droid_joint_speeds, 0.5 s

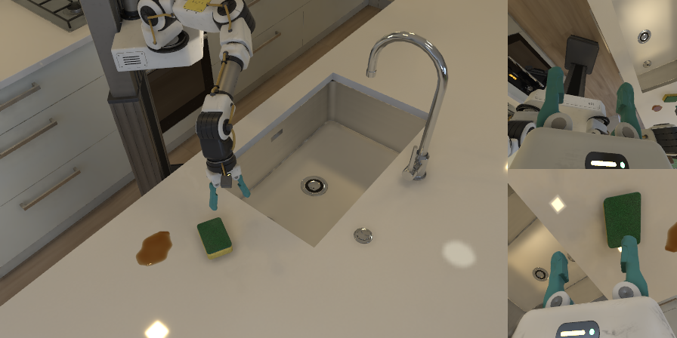R joints 34 79 -69 80 -93 -58 132, 220 -708 1036, 9 -30 -95, -92 -39 3, 72. L joints 11 42 76 63 138 -101 -130, 463 -38 1357, 0 0 -100, 0 -100 0, 72. Torso joints 819. Camera 277 -1438 1913, 1 68 -73, 100 -7 -5

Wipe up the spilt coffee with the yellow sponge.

[0.45, 0.32, -0.01, -0.62, -0.12, -0.05, 0.35, 0.00, 0.00, 0.00, 0.00, 0.00, 0.00, 0.00, 0.00, 0.00, 0.000]
